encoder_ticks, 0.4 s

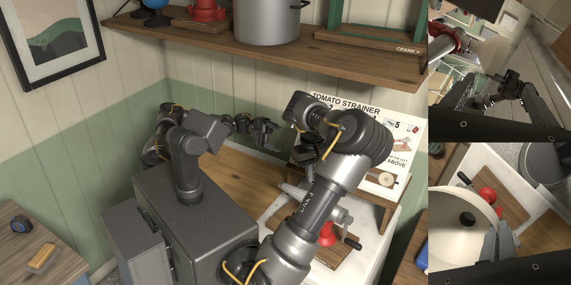R joints 140 4 -109 101 -67 42 -64, 451 -37 336, 6 -3 -100, -95 32 -7, 3. L joints 83 62 -100 99 20 52 13, 538 215 308, 3 -99 13, 21 14 97, 75. Torso joints 731. Base. Camera -235 -622 1076, 42 71 -56, 84 -54 -6
3639,2091,803,3201,1289,2528,1320,3,2997,2752,911,3171,2281,2639,2197,75,731,0,0,2048

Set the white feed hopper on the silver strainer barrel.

3623,2088,804,3214,1294,2507,1336,0,2997,2752,911,3170,2281,2639,2197,75,731,0,0,2048
